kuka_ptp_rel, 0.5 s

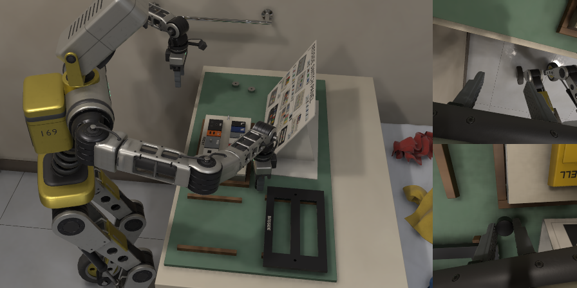R joints 82 31 -96 74 86 -79 54, 531 -179 33, 0 0 -100, 18 98 0, 26. L joints 109 71 -112 120 -86 84 28, 370 300 130, 0 0 -100, -34 -94 0, 65. Torso joints 403. Base. Camera 99 -1337 1311, 18 72 -67, 97 -24 1

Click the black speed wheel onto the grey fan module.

R: PTP_REL {A1 7.95, A2 -1.56, A3 3.61, A4 10.51, A5 4.17, A6 -9.03, A7 11.42}
R: GRIP(0.0)
L: PTP_REL {A1 -0.01, A2 -0.04, A3 0.00, A4 -0.06, A5 0.03, A6 0.01, A7 -0.03}
